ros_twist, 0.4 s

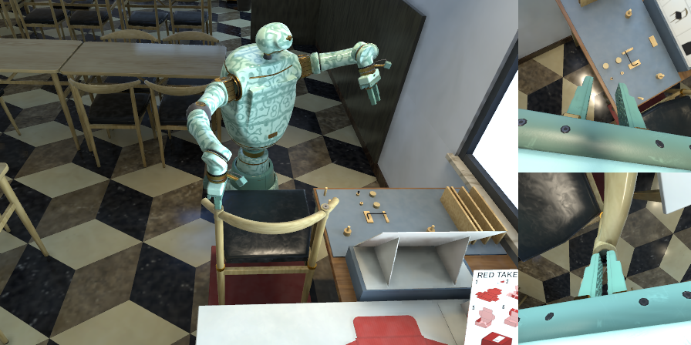R 535 -576 1081, 0 0 -100, 72 -70 0, 8. L 518 245 1225, 49 13 -86, 27 -96 1, 32. Base. Camera 1290 -1044 1976, -58 49 -65, 62 79 5

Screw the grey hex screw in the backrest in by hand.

right_twist: {linear: {x: 0.001, y: 0.000, z: -0.002}, angular: {x: -0.01, y: 0.00, z: 1.96}}
right_gripper: {position: 0.025}
left_twist: {linear: {x: 0.000, y: 0.000, z: 0.000}, angular: {x: 0.00, y: 0.00, z: 0.00}}
left_gripper: {position: 0.032}
cmd_vel: {linear: {x: 0.000, y: 0.000}, angular: {z: 0.000}}
